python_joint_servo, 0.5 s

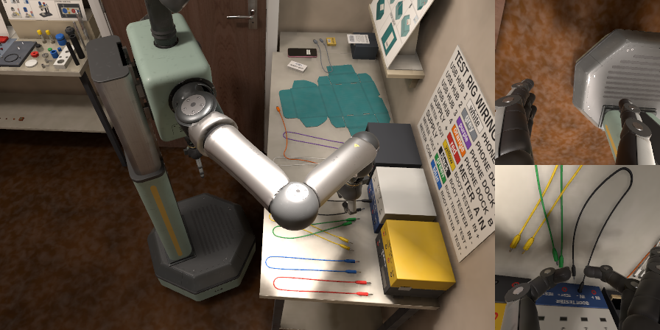R joints 106 78 -115 110 -74 3 37, 446 -424 904, 6 10 -99, 10 99 11, 17, tips 0 -18 129, 23 103 129, 0 17 131, -23 102 129. L joints 29 41 -128 90 -3 -41 -150, 97 254 470, 0 0 -100, 0 -100 0, 126, tips 0 76 145, 23 -74 147, 0 -74 147, -23 -74 147. Torso joints 731. Base. Camera -42 -901 1891, 21 58 -79, 93 -36 -2
right.servo_j([1.847, 1.360, -2.001, 1.920, -1.292, 0.054, 0.651])
right.gripper.move(0.017)
right.move_thumb(0.000, -0.018, 0.129)
right.move_index(0.023, 0.103, 0.129)
right.move_middle(0.000, 0.017, 0.131)
right.move_ring(-0.023, 0.102, 0.129)
left.servo_j([0.512, 0.713, -2.234, 1.567, -0.051, -0.718, -2.622])
left.gripper.move(0.126)
left.move_thumb(0.000, 0.076, 0.145)
left.move_index(0.023, -0.074, 0.147)
left.move_middle(0.000, -0.074, 0.147)
left.move_ring(-0.023, -0.074, 0.147)
torso.move(0.731)
base.move(0.000, 0.000, 0.000)

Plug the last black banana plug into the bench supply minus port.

right.servo_j([1.796, 1.248, -2.018, 1.775, -1.256, 0.078, 0.266])
right.gripper.move(0.018)
right.move_thumb(0.000, -0.019, 0.129)
right.move_index(0.023, 0.102, 0.130)
right.move_ring(-0.023, 0.102, 0.130)
left.servo_j([0.512, 0.714, -2.234, 1.567, -0.050, -0.719, -2.623])
